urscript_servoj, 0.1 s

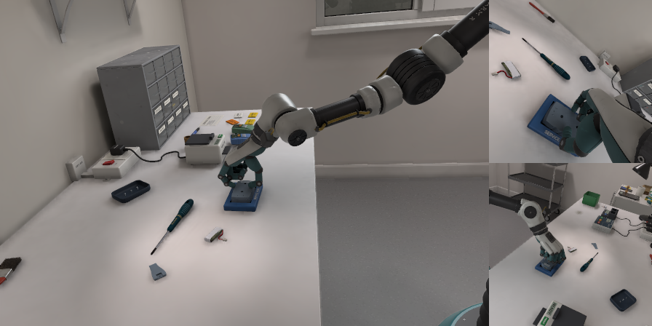R joints 30 32 47 7 -49 35, 516 -600 779, 0 0 -100, 68 -73 0, 19, tips 18 24 108, 16 72 110, 6 44 75, -10 40 66, -21 39 59. Torso joints 369. Camera 973 99 1249, -50 -75 -43, -80 59 -9
servoj([0.5320, 0.5521, 0.8221, 0.1258, -0.8511, 0.6051])
rq_move(206)
set_thumb([0.018, 0.024, 0.108])
set_index([0.016, 0.072, 0.110])
set_middle([0.006, 0.044, 0.075])
set_ring([-0.010, 0.040, 0.066])
set_little([-0.021, 0.039, 0.059])
set_torso([0.369])

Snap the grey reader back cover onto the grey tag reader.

servoj([0.5257, 0.5532, 0.8345, 0.1258, -0.8574, 0.6087])
rq_move(208)
set_thumb([0.017, 0.024, 0.107])
set_index([0.016, 0.070, 0.108])
set_ring([-0.010, 0.040, 0.067])
